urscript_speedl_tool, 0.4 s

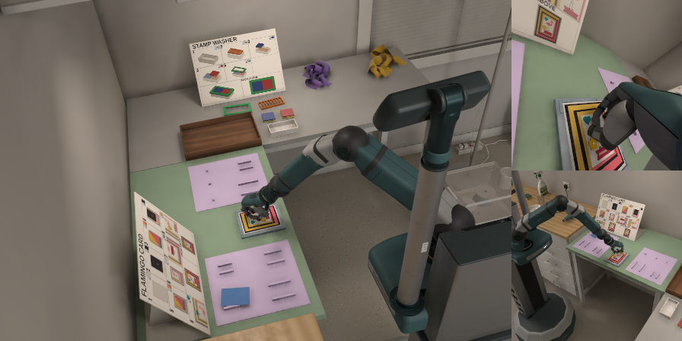R -125 1333 1227, -3 100 -1, -82 -2 57, 0, tips 18 40 107, 19 52 108, 6 43 74. Base. Camera 1360, -6 67 74, 100 9 0

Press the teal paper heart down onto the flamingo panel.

speedl(in_tool([0.009, 0.000, 0.025, 0.00, 0.00, -0.02]), a=5)
rq_move(255)
set_thumb([-0.002, 0.001, -0.002])
set_index([0.000, 0.000, 0.000])
set_middle([0.000, 0.000, -0.011])
set_base([0.000, 0.000, 0.000])
